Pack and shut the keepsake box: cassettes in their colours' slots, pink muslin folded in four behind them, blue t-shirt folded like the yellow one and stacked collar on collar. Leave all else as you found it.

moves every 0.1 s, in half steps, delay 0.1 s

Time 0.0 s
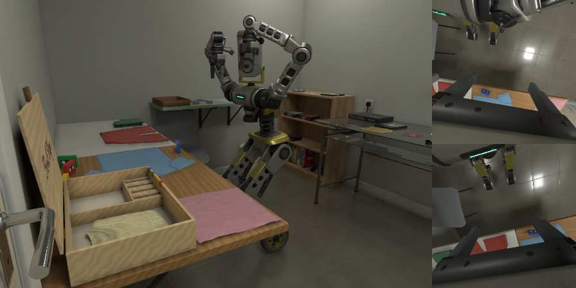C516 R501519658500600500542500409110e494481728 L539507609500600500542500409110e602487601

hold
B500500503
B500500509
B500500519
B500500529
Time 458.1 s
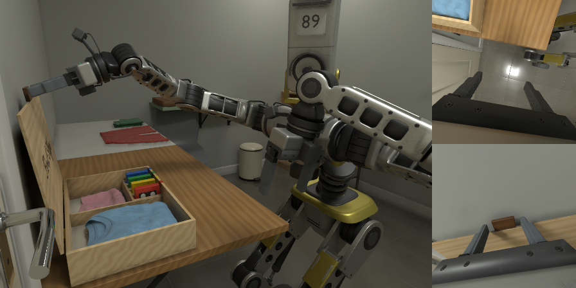C516 R397514406416531455452500588068e477526488 L533563384480597509589514544090e598540341

R491502495
R491504495
R491504495
R492504493
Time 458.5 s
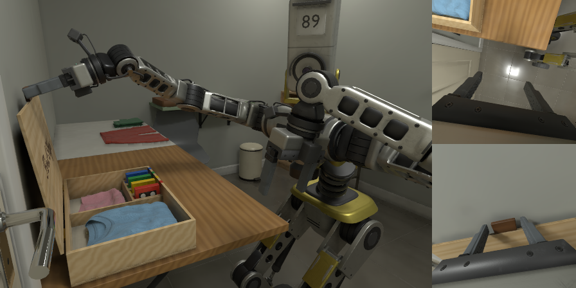C516 R396515405416531455452500588068e478526485 L533563384480597509589514544090e598540341

R491502495
hold
R498500499
hold
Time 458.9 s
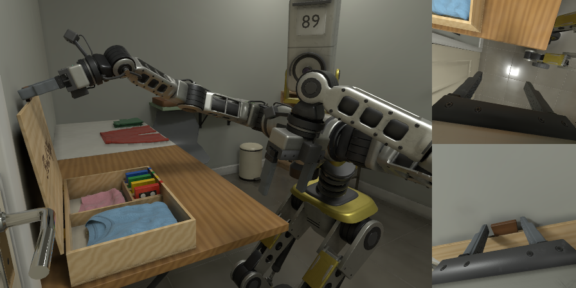C516 R394515404416531455452500588068e479526483 L533563384480597509589514544090e598540341

hold
R498500499500500500492
hold
R501500498500500500492
hold
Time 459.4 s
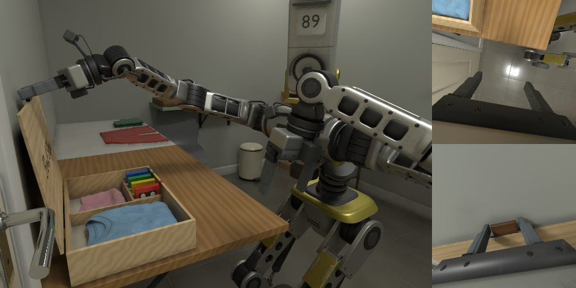C516 R394515404416531454452500588052e479526483 L533563384480597509589514544090e598540341

R500500500502500501492
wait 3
R500500500500500500492
hold
hold
R504500501
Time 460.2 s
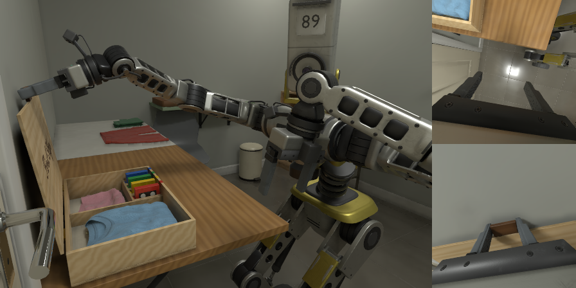C516 R394515404416531455452500588050e479526482 L533563384480597509589514544090e598540341

R508500502
R513498504
R517498506501498498500
R520498509
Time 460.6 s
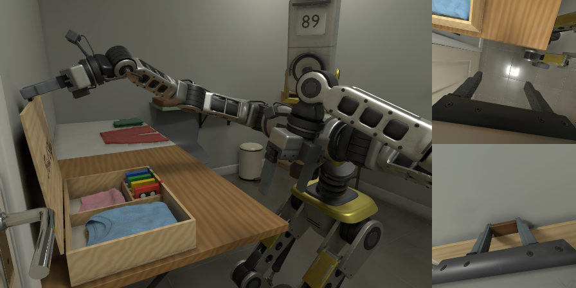C516 R396515405416530455453500588050e478526486 L533563384480597509589514544090e598540341

R526498511
R528500511501498498500
R528500511
R528500511
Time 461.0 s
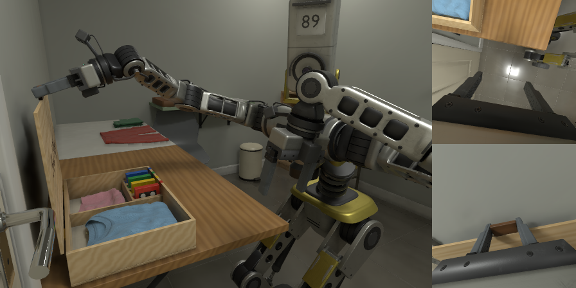C516 R401515408416530455453500588050e475527493 L533563384480597509589514544090e598540341

R528500511
R528502511
R530502512501498496500
R528502511
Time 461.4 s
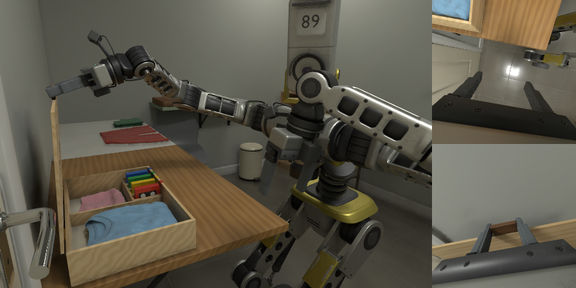C516 R407515411416531455453500588050e473527498 L533563384480597509589514544090e598540341

R528502511
R528504511e496494524
R528504511
R528504511501500498500
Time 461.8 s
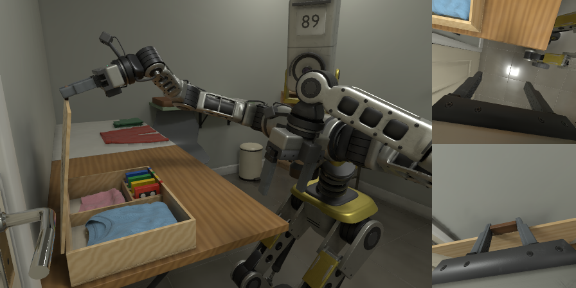C516 R412516414416531456453500588050e472527503 L533563384480597509589514544090e598539341

R528504511
R528506511
R528506511
R526506511501500496500
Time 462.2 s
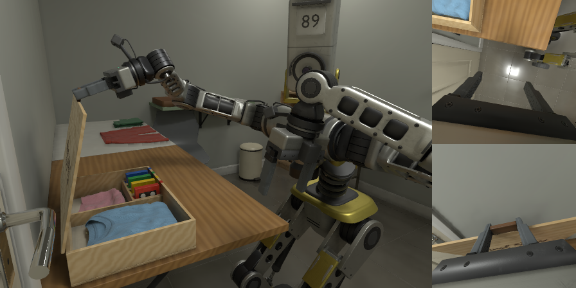C516 R418517417416531456453500588050e472527508 L533563384480597509589514544090e598539341

R524506510
R523506507501500496500
R519504506
R514502502
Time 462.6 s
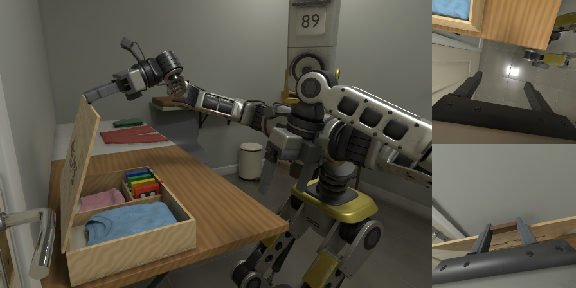C516 R423519419417533456453500588050e471528510 L533563384480597509589514544090e598539341

R510500501501500498500
R508500501
hold
hold
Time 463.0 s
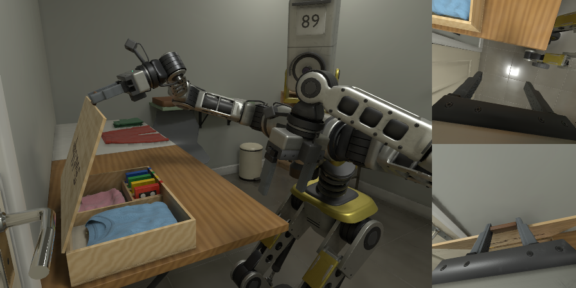C516 R424520420417533456453500589050e471528511 L533563384480597509589514544090e598539341

hold
R505498497
R511500499
R516502503501500496500
R518502504
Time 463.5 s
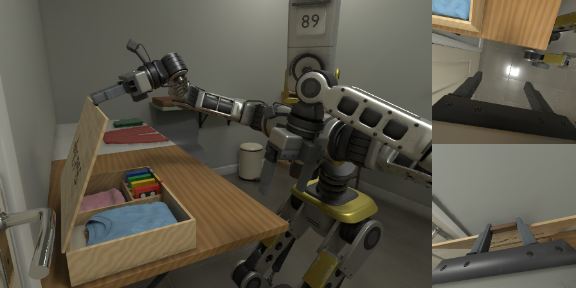C516 R426520421417535456453500589050e471528512 L533563384480597509589514544090e598539341

R522504505503500497500
R525504506
R529506507503500497500
R533508509503500497500
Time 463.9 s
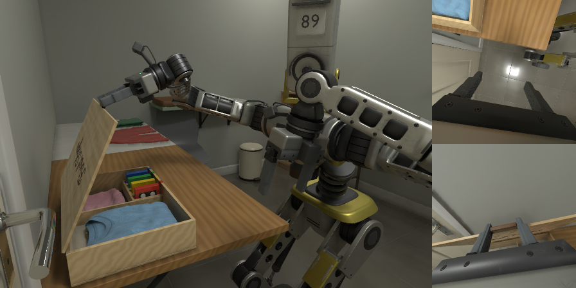C516 R431523423418537457454500589050e471528514 L533563384480598509589514544090e598539341

R535510509503500497500
R535512509
R534514511503500497500
R534516511
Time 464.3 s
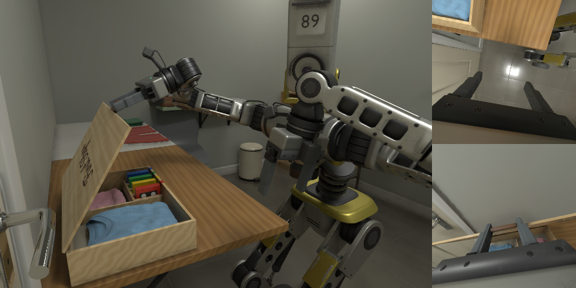C516 R437527426418539458454500589050e471529516 L533563384480598509589514544090e598539341

R534516511503498497500
R533516509503498497500
R533516509503500497500
R532518511
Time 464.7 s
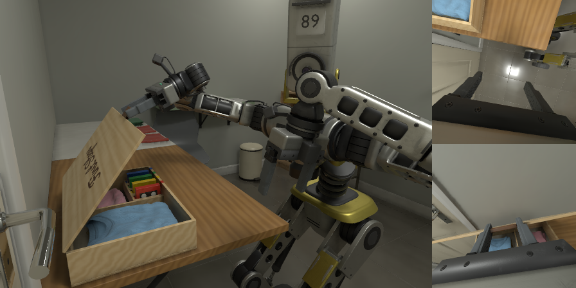C516 R443531429419540458454500589050e471531519 L533563384480598509589514544090e598539341

R530520510501498496500e501498509
R529520509501498496500
R529522509501498496500
R529524509501498496500
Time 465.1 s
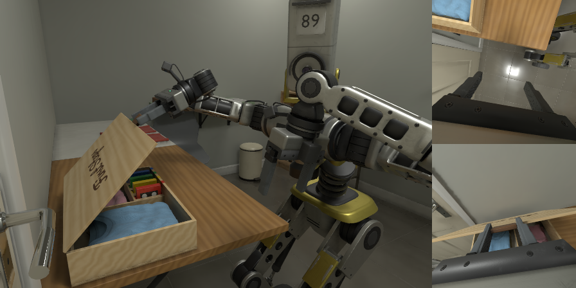C516 R449537432419542459454500589050e471531521 L533563384480597509589514544090e598539341

R527524509502498494500
R527524509
R525524508501498496500
R525524508501498496500
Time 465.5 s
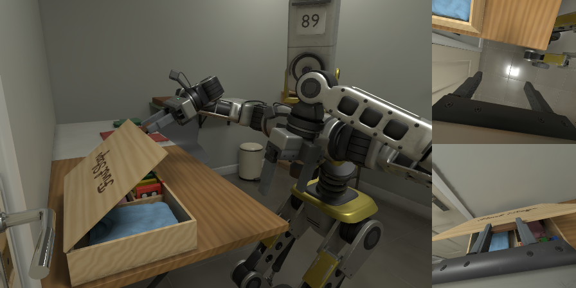C516 R454543435420545459454500589050e470534522 L533563384480597509589514544090e598539341

R525526508501498496500
R525528508501498496500
R523528507501498496500
R521528507502498494500 L502500501
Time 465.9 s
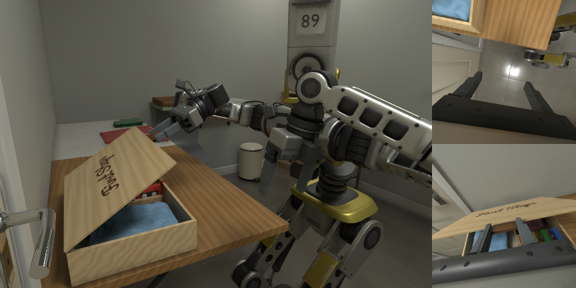C516 R457549437421546460454500589050e470536523 L533563384480597509589514544090e598539341

R521528507
R519528506501498496500
R517524506
R515522505501498496500
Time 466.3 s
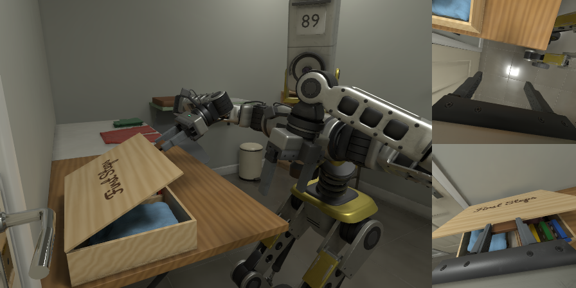C516 R461556438422548460454500589050e470539523 L533563384480597509589514544090e598539341

R513518504
R512514502
R508510501501498498500e502496501
R508506501
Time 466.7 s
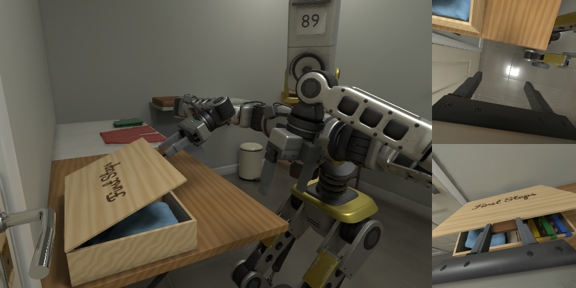C516 R462560439423549460454500589050e469540523 L533563384480597509589514544090e598540341

R506502500
hold
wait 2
R504500499
R506504500501498498500
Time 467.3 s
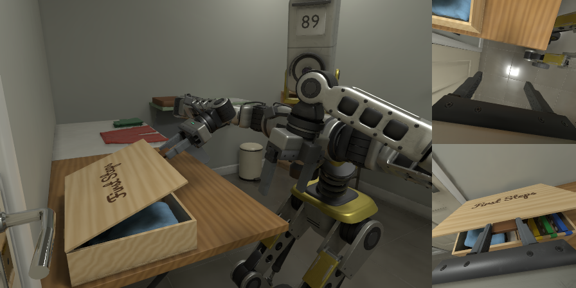C516 R463560439423550460454500589050e469540523 L533563384480597509589514544090e598540341

R508510501
R508516501501498498500
R508520501501498496500
R508522501
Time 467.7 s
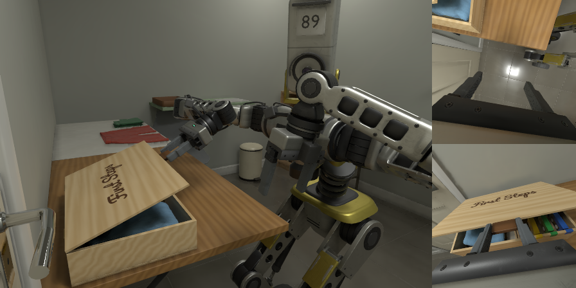C516 R464564440423551461454500589050e469542523 L533563384480597509589514544090e598540341

R510522501
R508524501501498496500
R508524501
R508524501
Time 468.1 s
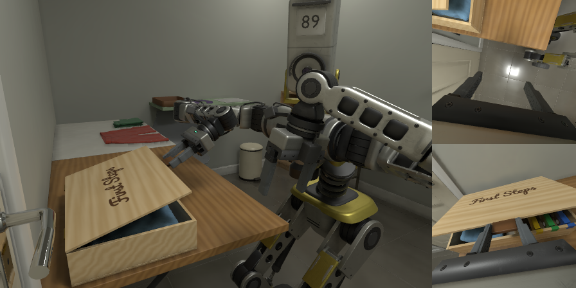C516 R465569440424552461454500589050e469545523 L533563384480597509589514544090e598540341

R508524501501498496500
R508524501
R508526501501498496500
R508526501501498496500
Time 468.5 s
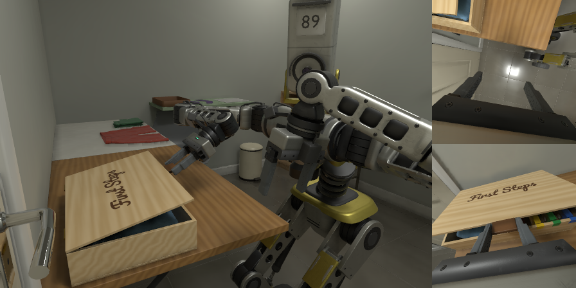C516 R466574441424553461454500589050e469548523 L533563384480597509589514544090e598540341

R506526500
R506524500501498496500
R506522500
R504520499
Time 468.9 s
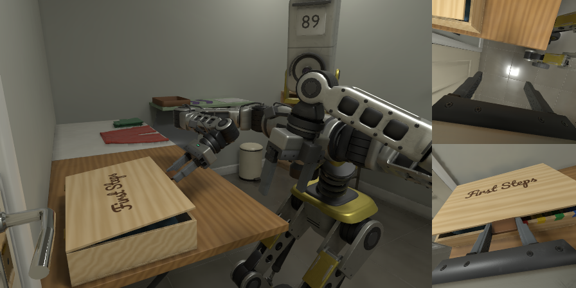C516 R467579441425554462454500589050e469551523 L533563384480597509589514544090e598540341

R504514499501498496500
R504510499
hold
hold
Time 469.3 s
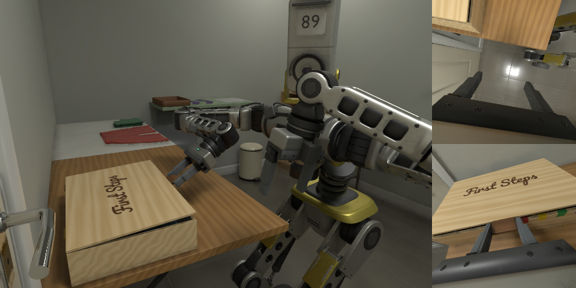C516 R467582441425555462454500589050e469552523 L533563384480597509589514544090e598540341

hold
R503502499
R504506499
R504508499
R504510499
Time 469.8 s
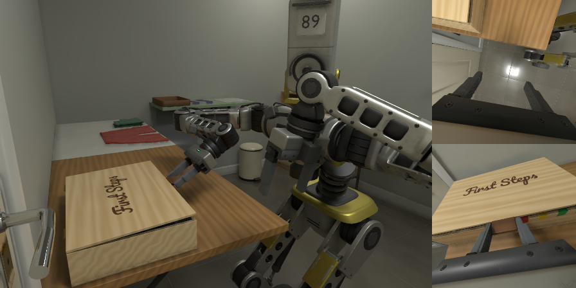C516 R467583442425554462454500589050e469553523 L533563384480597509589514544090e598540341

R504508499501498496500
R504508499e499492504
R504508499e499494504
R504508499 Le502496501
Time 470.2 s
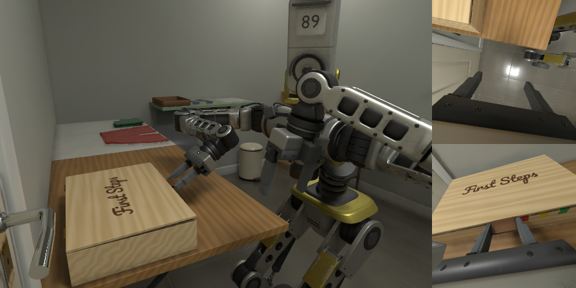C516 R467585442426555462454500589050e469552523 L533563384480597509589514544090e598540341

R504508499
R504506499
R503506499501498496500
R503506499
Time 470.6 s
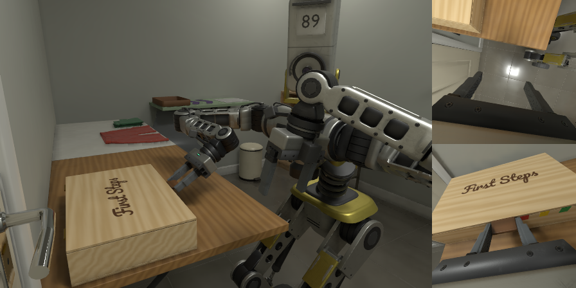C516 R467586442426555462454500589050e469553523 L533563384480597509589514544090e599539342

R504506499
R504508499
R500500500500500500500
R503500499501498498500
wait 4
R503500499501498498525
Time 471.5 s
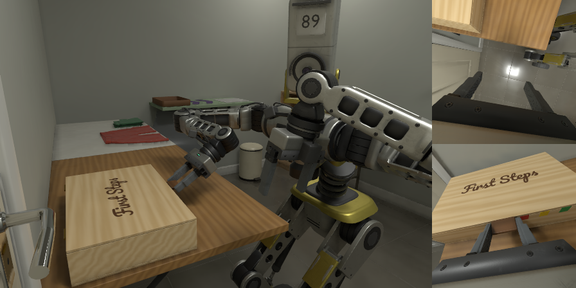C516 R467586442426555462454500589050e469553523 L533563384480597509589514544090e599539342

hold
R503500499
hold
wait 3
R502494501501500496500
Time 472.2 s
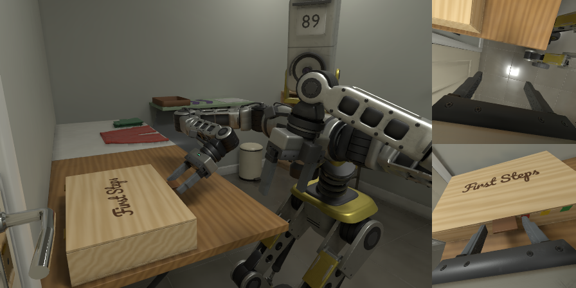C516 R468586441427556461454500589075e469553523 L533563384480597509589514544090e599539342

R503490503502500494503
R505484504504500493500
R508480507505500491505
R512474508506502487500
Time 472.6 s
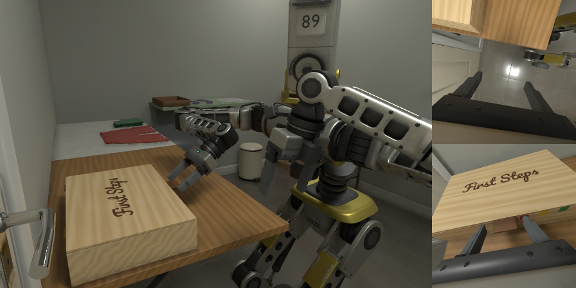C516 R469583442429560463453500589081e469550524 L533563384480597509589514544090e599539342

R515474511509502486500
R517474514509500484500
R515476520508500484505
R511478523508500484500
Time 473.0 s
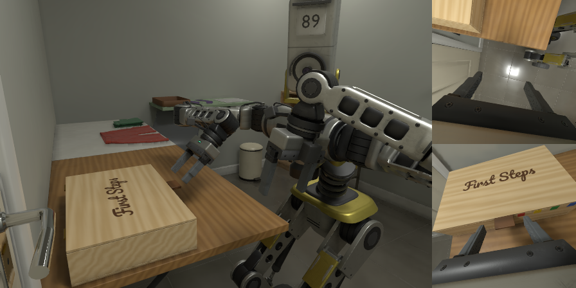C516 R473577446438571468454500589086e469546525 L533563384480597509589514544090e599539342

R511478525509500484500
R513478525509500484500
R512480527509500484504
R512480529508500484500
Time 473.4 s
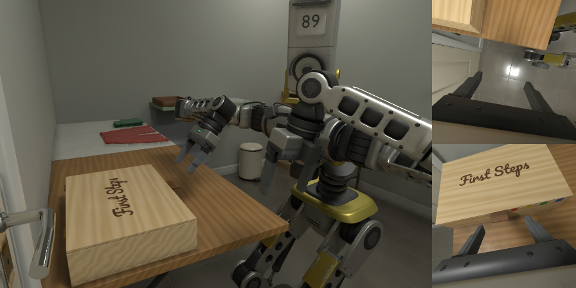C516 R475573451446579472454500589090e470542528 L533563384480597509589514544090e599539342

R512478529508500484500e508472526
R511476531509500484500e510470522
R513476530510500482504e510468527
R511476531508500482500
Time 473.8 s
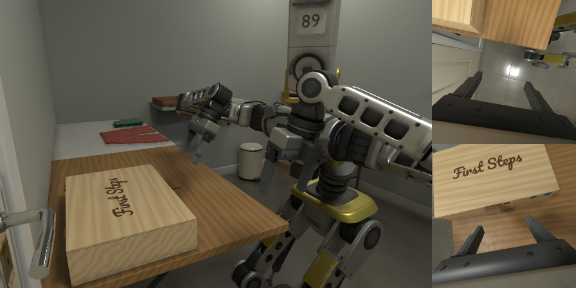C516 R478568457457587477454500589094e472536534 L534563384480597509589514544090e599539342

R510474533508500484500e512478527
R510474535509500484500e511480523
R511474537509500484504e515478526
R509476537509500484500e516476528
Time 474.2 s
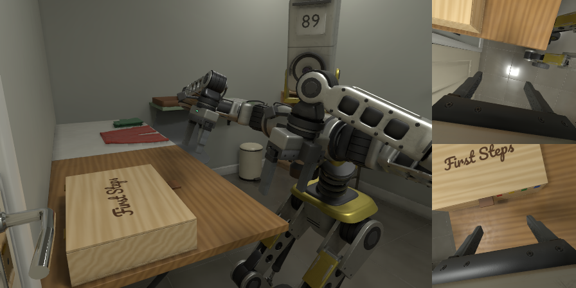C516 R480562465468593483454500589098e475532540 L533563384480597509589514544090e599539342

R508476534509502486500e517476526
R507480530506502487500e514484521
R506484527506500489500
R504486520505500491500
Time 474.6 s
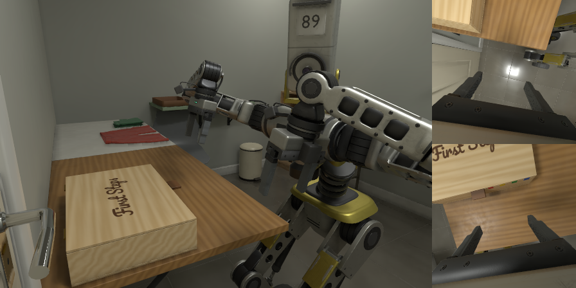C516 R482557473479597489454500589098e478528545 L533563384480597509589514544090e599539342

R502490513504500495503e508490509
hold
R499498502501500498500
R500500500
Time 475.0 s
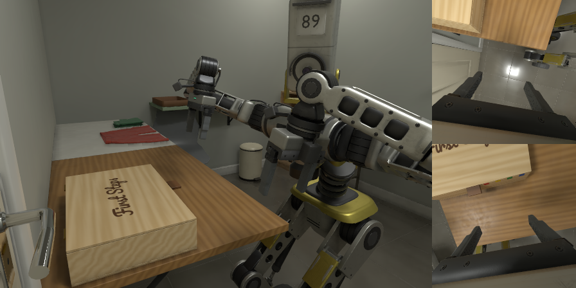C516 R482555475482598491454500589101e479527546 L534563384480597509589514544090e599539342

hold
hold
hold
hold
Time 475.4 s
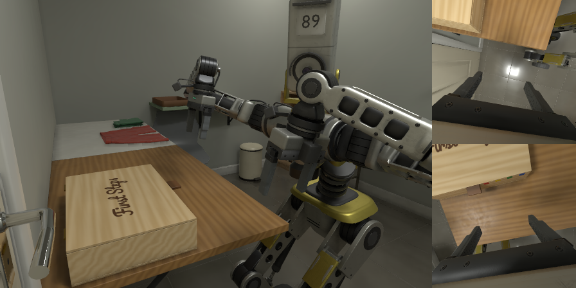C516 R482555475482598491454500589101e479527546 L533563384480597509589514544090e599539342

hold
hold
hold
hold
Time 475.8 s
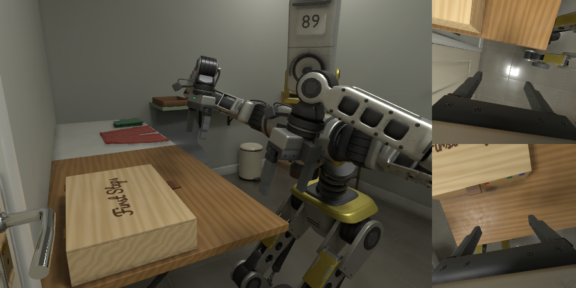C516 R482555475482598491454500589101e479527546 L533563384480597509589514544090e599539342

hold
hold
hold
hold
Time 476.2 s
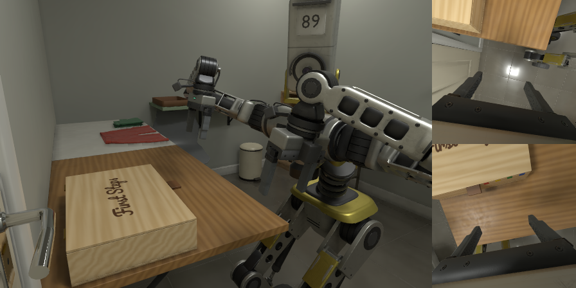C516 R482555475482598491454500589101e479527546 L533563384480597509589514544090e599539342

done
